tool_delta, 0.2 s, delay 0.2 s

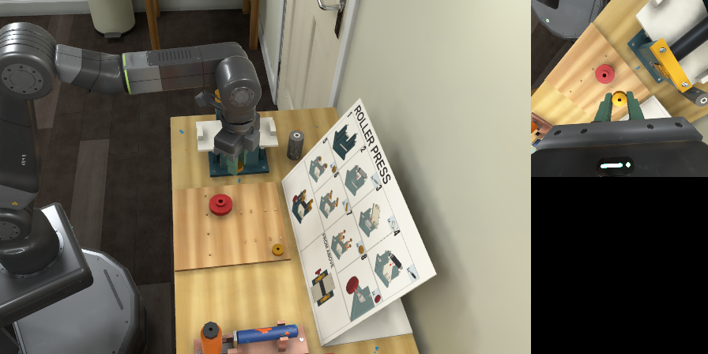R -22 801 688, -1 100 -1, 48 1 88, 25. Base. Camera 937, 4 77 63, 100 -5 0

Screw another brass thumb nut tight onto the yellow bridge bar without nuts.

R513581464499500434475 B500500500
